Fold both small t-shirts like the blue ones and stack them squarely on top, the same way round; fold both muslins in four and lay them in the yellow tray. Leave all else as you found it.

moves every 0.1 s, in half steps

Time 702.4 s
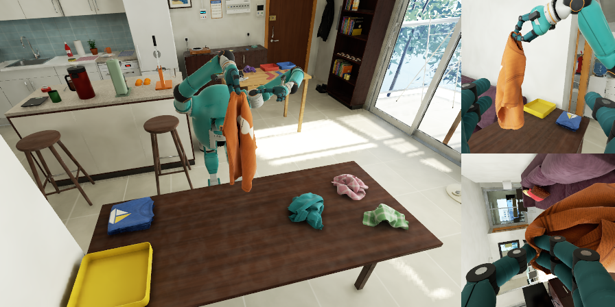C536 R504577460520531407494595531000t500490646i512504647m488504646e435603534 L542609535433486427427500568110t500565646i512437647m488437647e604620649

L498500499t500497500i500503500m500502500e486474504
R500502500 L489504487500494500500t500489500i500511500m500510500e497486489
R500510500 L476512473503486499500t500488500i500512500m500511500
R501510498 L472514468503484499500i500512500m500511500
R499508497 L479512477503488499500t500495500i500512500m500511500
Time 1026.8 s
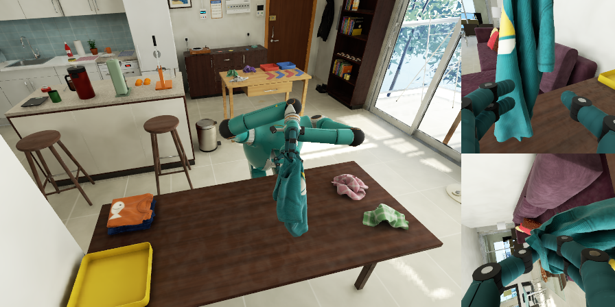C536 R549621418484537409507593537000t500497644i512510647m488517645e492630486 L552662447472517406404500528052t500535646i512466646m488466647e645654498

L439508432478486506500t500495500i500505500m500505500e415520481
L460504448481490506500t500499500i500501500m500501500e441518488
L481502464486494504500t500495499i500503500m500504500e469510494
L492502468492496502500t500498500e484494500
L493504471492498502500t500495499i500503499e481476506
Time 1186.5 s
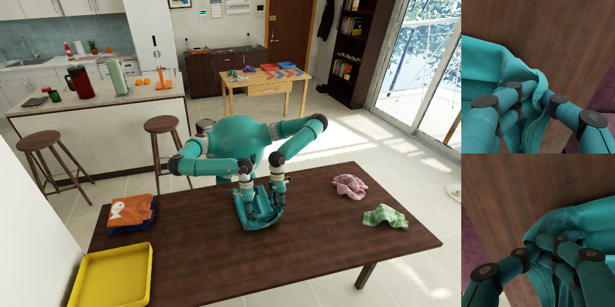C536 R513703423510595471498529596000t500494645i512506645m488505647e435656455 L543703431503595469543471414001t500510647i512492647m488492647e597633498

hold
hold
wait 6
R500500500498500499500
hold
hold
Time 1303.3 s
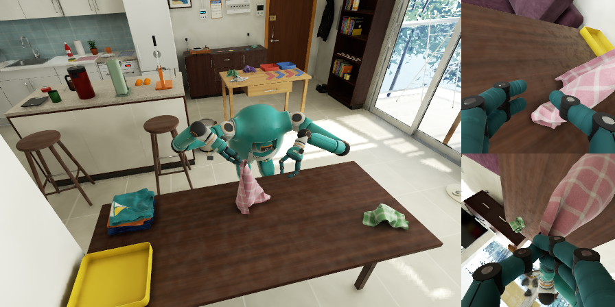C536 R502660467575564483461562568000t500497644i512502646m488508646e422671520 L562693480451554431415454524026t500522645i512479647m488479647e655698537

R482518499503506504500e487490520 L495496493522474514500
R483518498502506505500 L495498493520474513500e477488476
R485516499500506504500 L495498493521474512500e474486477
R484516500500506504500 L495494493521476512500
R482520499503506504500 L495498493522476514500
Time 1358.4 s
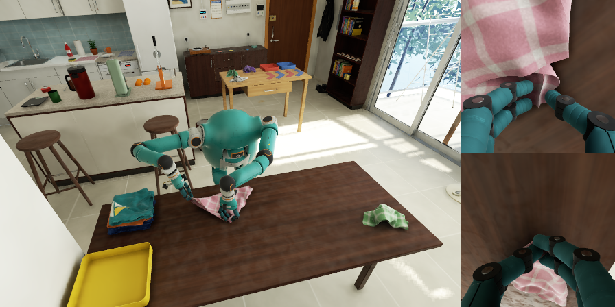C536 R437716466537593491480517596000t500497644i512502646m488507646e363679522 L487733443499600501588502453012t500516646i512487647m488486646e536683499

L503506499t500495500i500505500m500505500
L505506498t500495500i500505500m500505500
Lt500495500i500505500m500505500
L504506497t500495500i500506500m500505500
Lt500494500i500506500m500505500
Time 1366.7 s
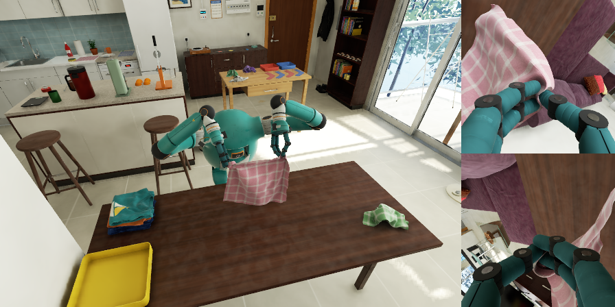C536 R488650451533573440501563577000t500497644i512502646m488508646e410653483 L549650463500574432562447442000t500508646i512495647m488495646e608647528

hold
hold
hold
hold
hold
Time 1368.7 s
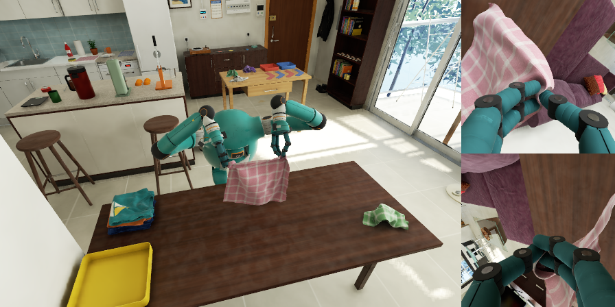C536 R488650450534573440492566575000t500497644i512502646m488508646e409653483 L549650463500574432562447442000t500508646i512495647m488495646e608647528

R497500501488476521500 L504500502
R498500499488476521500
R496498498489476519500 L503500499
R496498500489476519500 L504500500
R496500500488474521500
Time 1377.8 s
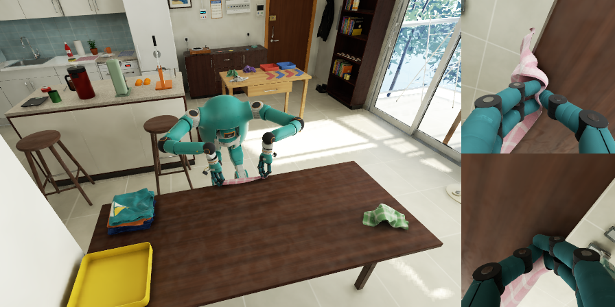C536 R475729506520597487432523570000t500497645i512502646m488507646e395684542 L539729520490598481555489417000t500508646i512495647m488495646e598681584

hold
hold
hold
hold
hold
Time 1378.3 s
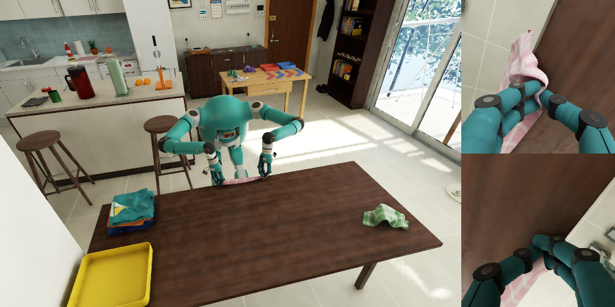C536 R475729506520597487432524570000t500497645i512502646m488507646e395684542 L539729520490598480555489417000t500508646i512495647m488495646e598681584

hold
hold
hold
hold
hold
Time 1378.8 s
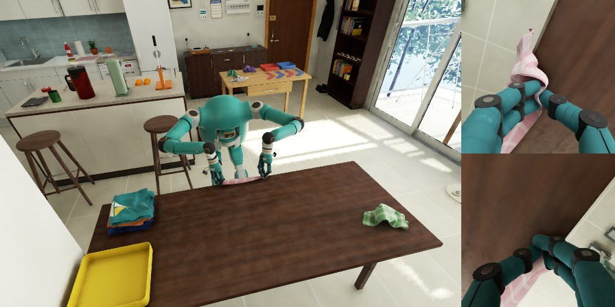C536 R475729506520597487432524570000t500497645i512502646m488507646e395684542 L539729520490598480555489417000t500508646i512495647m488495646e598681584

hold
hold
hold
hold
hold
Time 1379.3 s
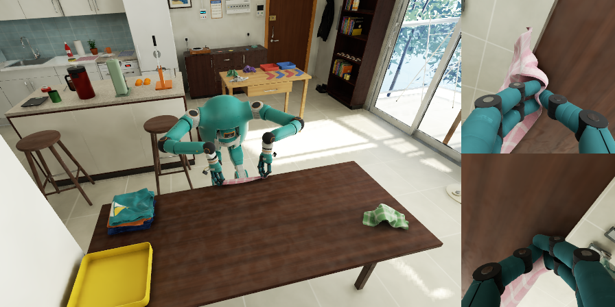C536 R475729506520597487432524570000t500497645i512502646m488507646e395684542 L539729520490598480555489417000t500508646i512495647m488495646e598681584

hold
hold
hold
hold
hold
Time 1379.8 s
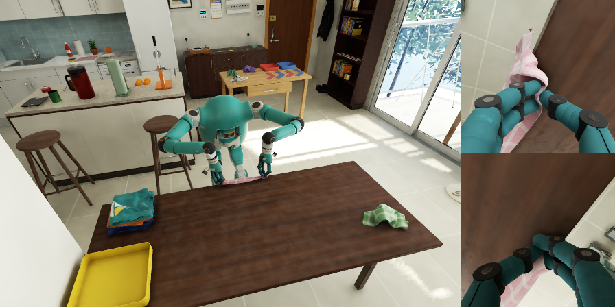C536 R475729506520597487432524570000t500497645i512502646m488507646e395684542 L539729520490598480555489417000t500508646i512495647m488495646e598681584

hold
hold
hold
hold
hold
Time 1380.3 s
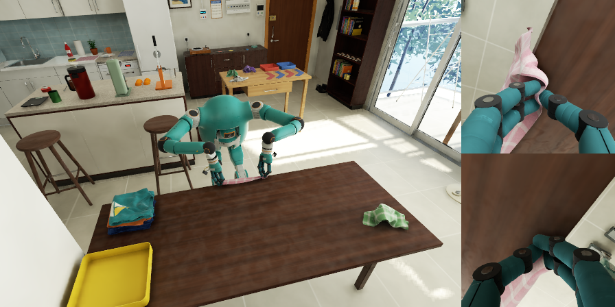C536 R475729506520597487432524570000t500497645i512502646m488507646e395684542 L539729520490598480555489417000t500508646i512495647m488495646e598681584

hold
hold
hold
hold
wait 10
B502500500
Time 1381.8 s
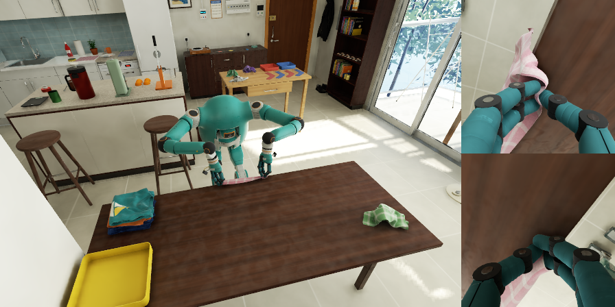C536 R475729506520597487432524570000t500497645i512502646m488507646e395684542 L539729520490598480555489417000t500508646i512495647m488495646e598681584

B509500500
B519500501
B531500501
B542500501
B551501502
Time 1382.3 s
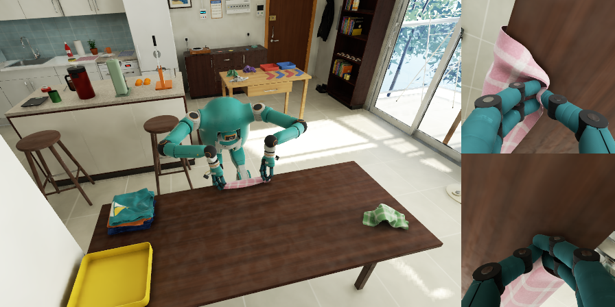C536 R478729494520597487432524569000t500497645i512502646m488507646e397684529 L542729508490597480555489417000t500508646i512495647m488495646e601681572

B557501502
B562500502
B565500502
B567501503
B566501502
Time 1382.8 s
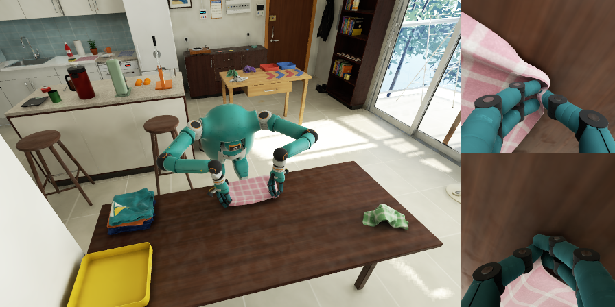C536 R486729461521597487432524569000t500497645i512502646m488507646e406684496 L550729476490598480556489418000t500508646i512495647m488495646e608681540

B562500502
B556500502
L499498502500500500500 B549500502
B541501501
B531501501
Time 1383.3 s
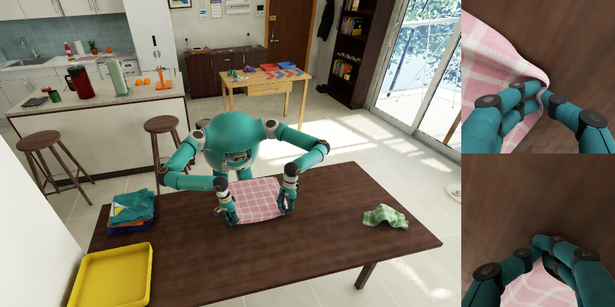C536 R494729433521597487431524569000t500497645i512502646m488507646e413684467 L558729447490598480557489418000t500508646i512495647m488495646e615681513

B520500501
B509500501
hold
hold
hold
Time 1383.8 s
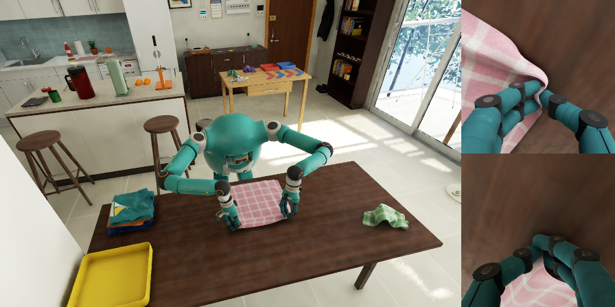C536 R495729428521597487431524568000t500497645i512502646m488507646e414684462 L559729443490598480557489418000t500508646i512495647m488495646e617681508

hold
hold
hold
hold
R500500500 L500500500
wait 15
R499482506496500500500 L501482507496502500500
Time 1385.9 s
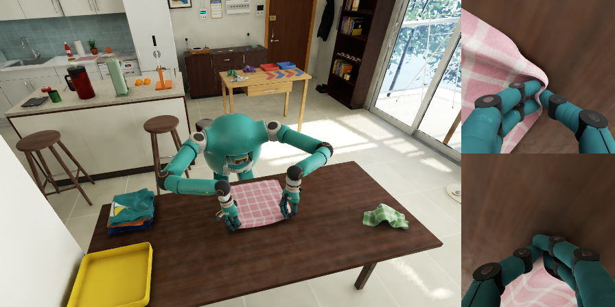C536 R495729428521597487431524568000t500497645i512502646m488507646e414684462 L559729443490598480557489418000t500508646i512495647m488495646e617681508

R499466515492502498500 L499466513492502498500
R499456518490502497500 L500458516490502497500
R498458520490502497500 L499458518490502497500
R499458527488502498500 L500460525488502498500
R497460535484500496500 L498460533486500497500
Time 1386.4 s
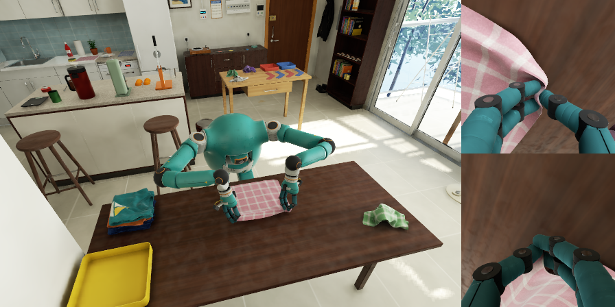C536 R495719433522595478433532567000t500497644i512502646m488507646e411679463 L559719447492595471555480419000t500508646i512495647m488495646e620676512

R497458539481500497500 L498460538484500496500
R496462537483500498500 L496462537484500496500
R496478523 L497478521489500499500
R498492508498500499500 L499494506
hold
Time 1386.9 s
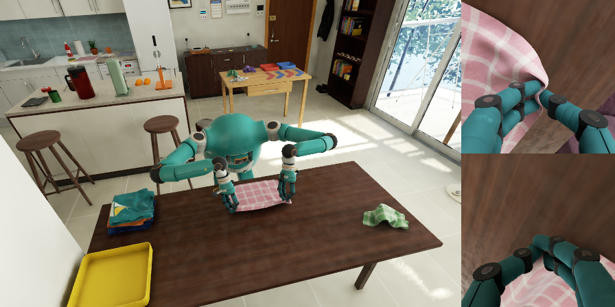C536 R494711440525591467434541563000t500497644i512502646m488507646e407675465 L558711454494592460555470422000t500508646i512495647m488495646e624672517

hold
hold
B499500500
B494500500
B482500499
B468501499
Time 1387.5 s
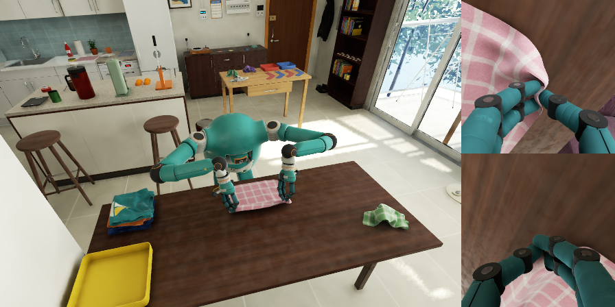C536 R494712442525591468434540563000t500497644i512502646m488507646e407676468 L557712456494592461555471421000t500508646i512495647m488495646e623673520

B455501499
B445501499
B440501498
B440501498
R500500500 B444501498
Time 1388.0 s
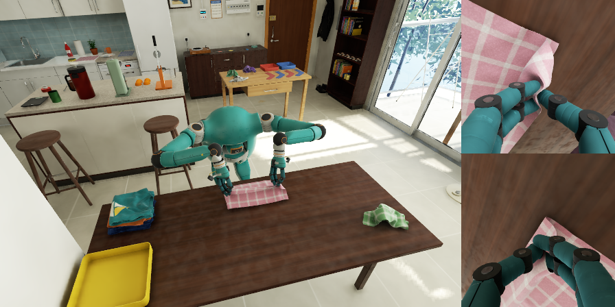C536 R487711471525591467434541563000t500497644i512502646m488507646e400675496 L551711485493592461554470421000t500508646i512495647m488495646e617672547

B450501499
B461501499
B475500499
B489500500
hold
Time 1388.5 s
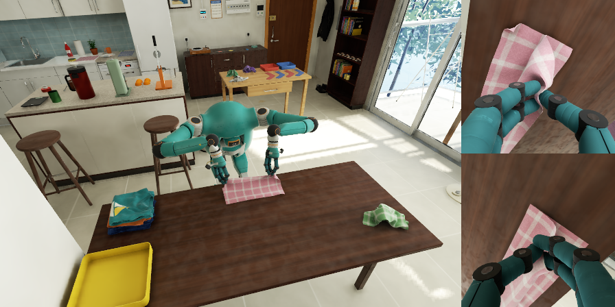C536 R483711490524591467434541563000t500497644i512502646m488507646e396676515 L547711503493592461554470421000t500508646i512495647m488495646e613672565

L502502496
hold
hold
hold
hold
hold
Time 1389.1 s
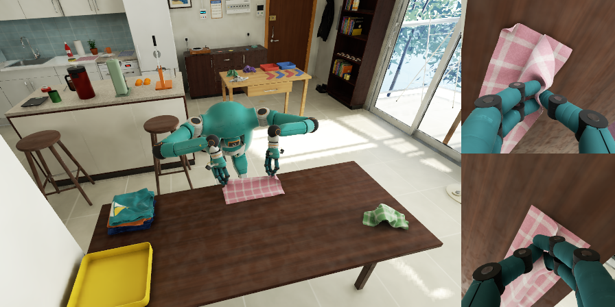C536 R483711489524591467434540563000t500497644i512502646m488507646e397676514 L547711502493592461554470421000t500508646i512495647m488495646e613672564

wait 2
R501498498 L501498498
R502488488 L502488488
R506476476 L506476476
R507470470 L509470471
R507468470 L509468471
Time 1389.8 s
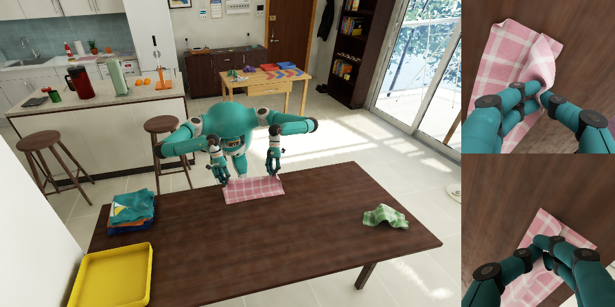C536 R484707485524591467434540563000t500497644i512502646m488507646e399674513 L548707498493592461554470421000t500508646i512495647m488495646e612671563

R506468472500498500500 L508468473
R506470472 L506470472500498500500
R506472472 L506472472
R506472472 L506472472
R506472472 L506472472
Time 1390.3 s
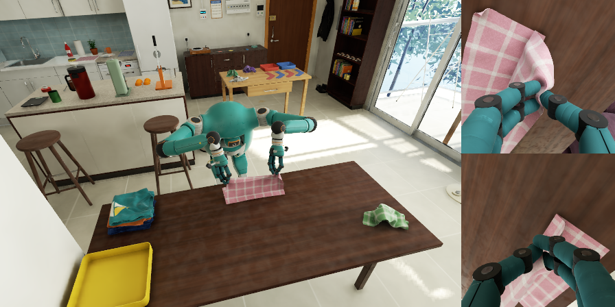C536 R486699477525591468433540563000t500497644i512502646m488507646e403671512 L550699490493592461554471421000t500508646i512495647m488495646e608668559

R504474472 L506474472
R504474472 L506474472
R506476472 L506476472
R506490472 L506490472
R505508471 L506506472
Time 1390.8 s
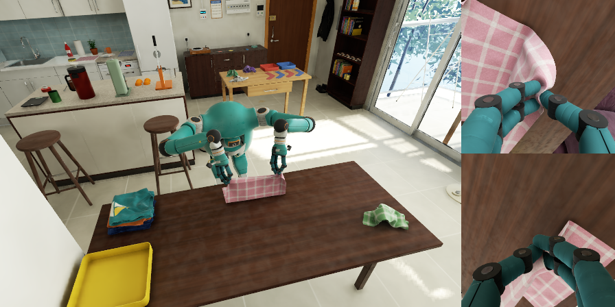C536 R488693469525591468434540563000t500497644i512502646m488507646e408669510 L552693483493592461554471421000t500508646i512495647m488495646e605666555

R505516471 L506516472
R504518472 L506518472
R504518472 L506516472
R504516472 L506514473
R502510483 L504510484
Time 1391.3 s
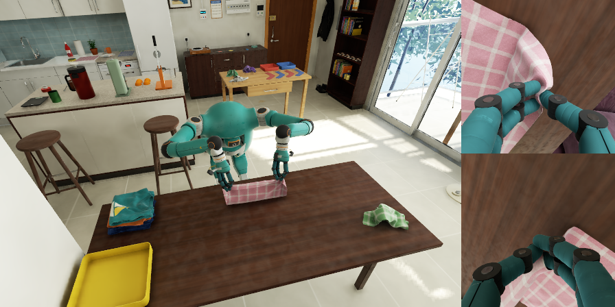C536 R489698462525591468434540563000t500497644i512502646m488507646e411671509 L553697475494592461554471421000t500508646i512495647m488495646e602669552

hold
hold
hold
hold
hold
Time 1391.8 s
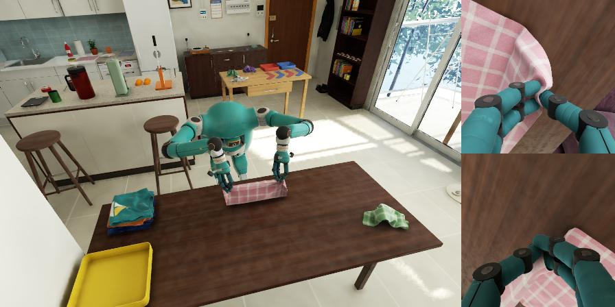C536 R489698461525591468434541563000t500497644i512502646m488507646e411671509 L553698474494592461554470421000t500508646i512495647m488495646e602669552

R500500500499500502500
hold
R500510504498500499500 L500510504498500499500
R497522510496500498500 L499522511496500498500
R496528520494500499500 L497530519492500498500
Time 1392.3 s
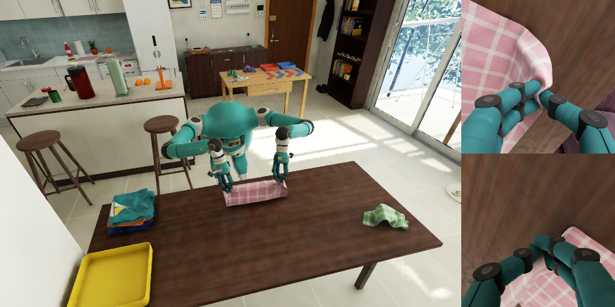C536 R489700462525591466434542562000t500497644i512502646m488507646e410673509 L553700475494591460554469422000t500508646i512495647m488495646e603670553

R494528531489500499500 L494530528489500499500
R492528535488500498500 L494530536488500498500
R491530536488500498500 L493528537489500496500
R492530535489500496500e468510512 L492530535489500496500
R492530535490500497500e471508511 L492532535489500499500e521506528
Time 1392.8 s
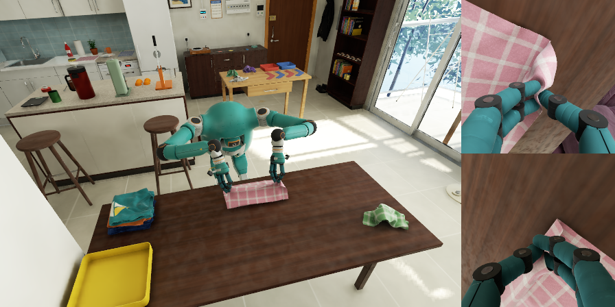C536 R488708470527586456435550557000t500497644i512502646m488507646e401677512 L551708484497586450553459426000t500508645i512495647m488495646e610674560

R493528533489500499500 L493528533489500499500
R494526531489500499500 L497524530490500497500
R495528529492500498500 L495528529492500498500
R494526528492500498500 L495526529492500498500
R494526528492500498500 L495526529492500498500
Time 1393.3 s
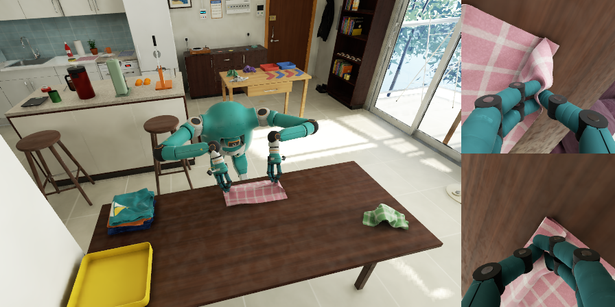C536 R486715479528581448436556553000t500497644i512502646m488507646e396680515 L550715492498582442553452430000t500508645i512495647m488495646e614676566

R495526529492498498500 L495526529492500498500
R495526529491498500500 L495526529492500498500
R494526528491500500500 L495526529492500498500
R494522528494500499500 L495524529492500498500
R494522528494500499500 L494522527494500499500
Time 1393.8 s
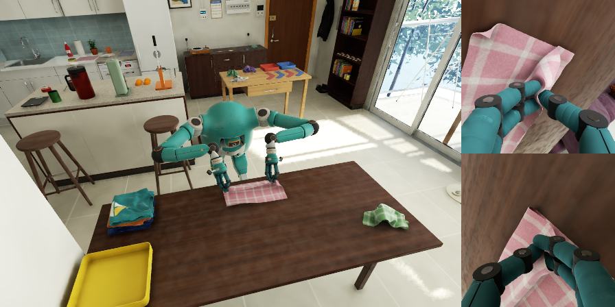C536 R484722486530576443437561548000t500497644i512502646m488507646e393684516 L548722500499577436552445434000t500508645i512495647m488495646e617680569

R494520527 L494520527496500500500
R494520527496500500500 L494520527496500498500
R494518527496500500500 L494518527496500498500
R494518527496500498500 L495520525496500500500
R496516523498500499500 L497516521e503502506
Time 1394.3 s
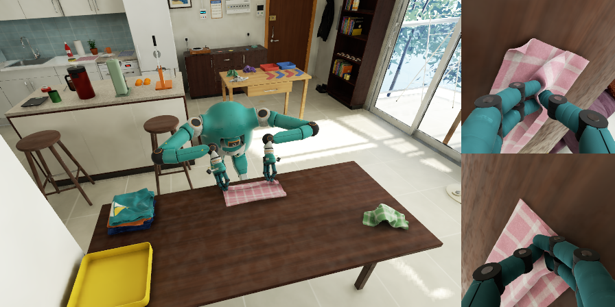C536 R483727493531573439437564545000t500497644i512502646m488507646e391688517 L547727507500574433552442437000t500508645i512495647m488495646e618684571

R497512519 L495510518e500504500
R496508516 L487506516499504497500e492564498
R497508514 L491508516499502497500e484626507
R497504510 L503508511500498500500e485606515
R500502504 L507504504e493550512
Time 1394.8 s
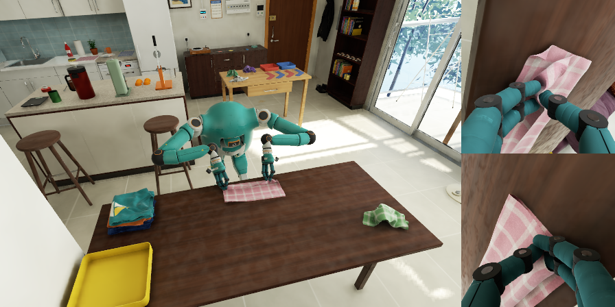C536 R482729498531573439437564545000t500497644i512502646m488507646e391690518 L546730511500574432551442437000t500508645i512495647m488495646e616701573

hold
hold
hold
hold
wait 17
R502486483504500502500 L504484484504500500500
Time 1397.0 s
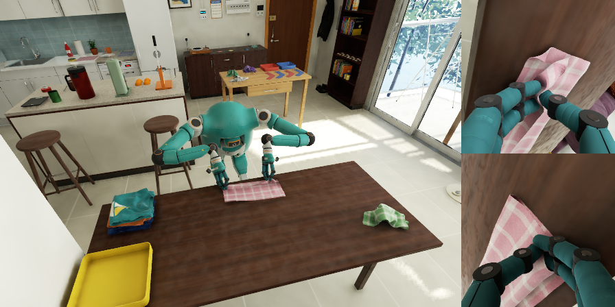C536 R482729498531573439437564545000t500497644i512502646m488507646e391689518 L546729511500573432551442437000t500508645i512495647m488495646e616703574

R507470467508500502500 L507468467508500502500
R509462459509500500500 L509462459510500503500
R507460458511500501500 L509462459511500501500
R506452455511500504500 L510454457512500502500
R508444452514500503500 L511444451514500503500
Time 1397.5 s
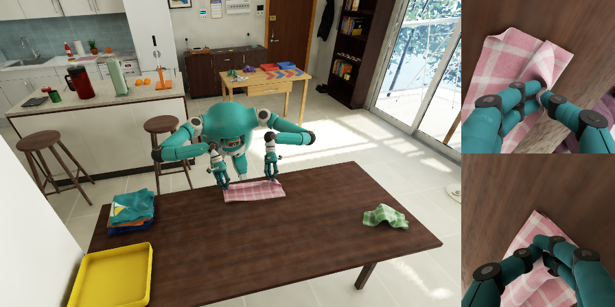C536 R484720487529579446436558550000t500497644i512502646m488507646e393682516 L548720501498579439552449432000t500508645i512495647m488495646e613697567

R512442449515500501500 L512440449514500503500
R510442448515500501500 L511440451514500503500
R509440450514500503500 L511440451514500503500
R510440453512500502500 L510440453512498502500
R507436467506502501500 L507436467
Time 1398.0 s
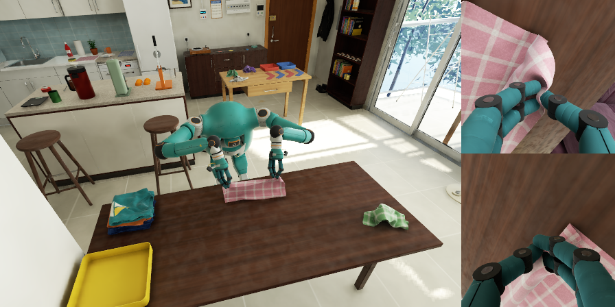C536 R487704474527586457435549558000t500497644i512502646m488507646e401674512 L551704488496587450554460426000t500508645i512495647m488495646e607687557

R502430483 L502430483e484456480
R501426494497500501500 L502426492496500498500e495440493
R501426494496500500500 L504426493e498436499
R500426491496500500500 L504428493496500500500e493446496
R500426491496500500500 L502428492496500500500e492444498
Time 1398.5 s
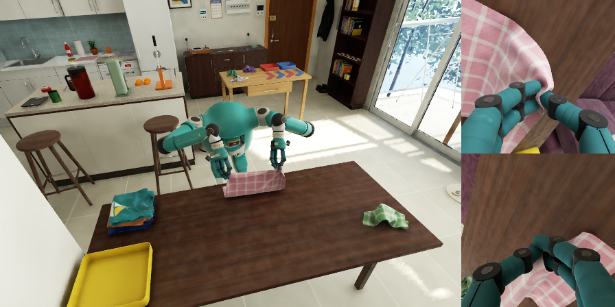C536 R488684471527586456435550557000t500497644i512502646m488507646e406665512 L552684485496586449553459426000t500508645i512495647m488495646e604673554

R501422489492500498500e509482500 L503422490492500498500e491446500
R502416488486500497500e513460505 L504414489488500498500e489452496
R503416486485500499500e512454507 L502416488486500497500e484460496
R503414486485502499500 L503416486484500496500
R503416486486500497500 L503416486484500496500
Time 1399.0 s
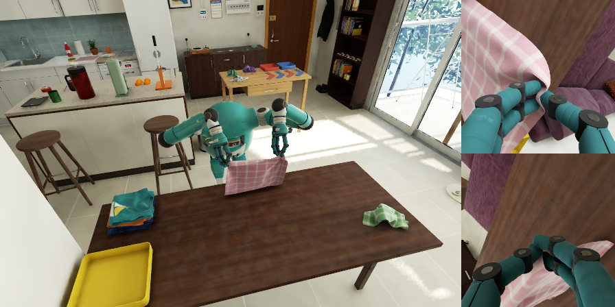C536 R488662468528580447436557551000t500497644i512502646m488507646e410655512 L552662481498580441552450431000t500508645i512495647m488495646e601660553

R501420487484500496500 L503422486486500497500
R500450491 L502450492489500499500
hold
R501500498
hold
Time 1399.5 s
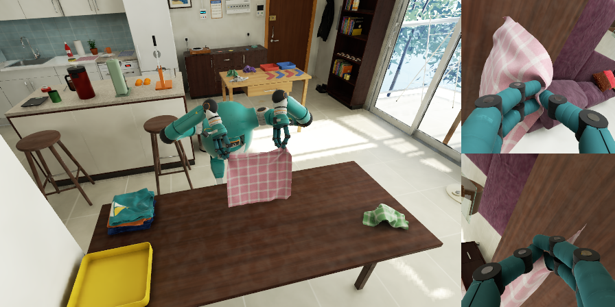C536 R489651466530576442437561547000t500497644i512502646m488507646e412651513 L553651479499576435552444435000t500508645i512495647m488495646e598655553

hold
hold
L500500500 B506500500
B517500499
B532500499
